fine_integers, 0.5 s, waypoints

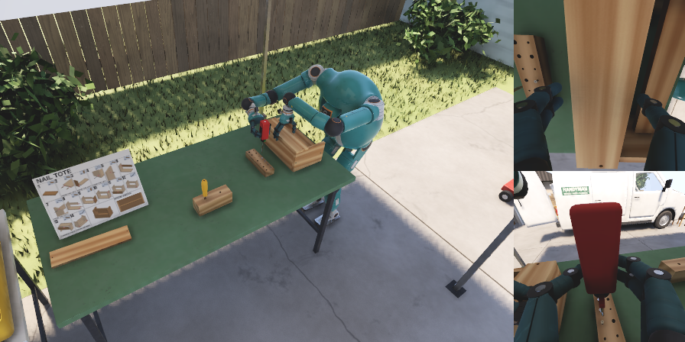R 614 -19 225, 15 97 -21, 99 -15 1, 35, tips 0 -26 145, 12 27 146, -12 27 147. L 452 -30 152, 0 0 -100, -100 3 0, 108, tips 0 64 146, 12 -61 147, -12 -62 147. Base. Camera 1529 1197 1359, -43 -59 -68, -83 55 5
61384,-1928,22480,-14837,-12812,-12064,3495,0,-2550,14482,1151,2651,14642,-1152,2659,14654,45209,-3020,15215,21862,-22509,-32,10837,0,6379,14564,1152,-6142,14695,-1151,-6193,14677,0,0,0

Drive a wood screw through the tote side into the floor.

61323,-1775,21009,-14837,-12733,-12042,2050,0,1256,12480,1151,-668,13329,-1151,-737,13158,45174,-3001,15220,21866,-22511,-28,10895,0,6463,14553,1151,-6181,14687,-1151,-6127,14664,0,5,0
